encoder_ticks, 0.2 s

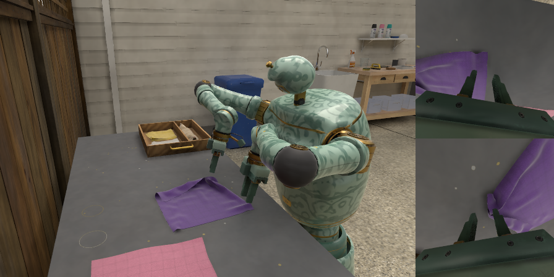R joints 129 44 -106 142 112 -94 148, 418 -153 60, 26 1 -97, 35 93 10, 34. L joints 119 28 -94 141 118 -107 143, 383 87 59, 25 0 -97, 7 100 1, 34. Torso joints 162. Base. Camera 781 855 563, -30 -89 -33, -95 32 0
3516,2546,840,3662,3320,975,3727,34,3400,2369,974,3655,3385,829,3679,34,162,0,0,2048

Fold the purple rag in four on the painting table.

3534,2554,847,3669,3346,969,3710,34,3411,2381,990,3645,3420,829,3642,34,162,0,0,2048
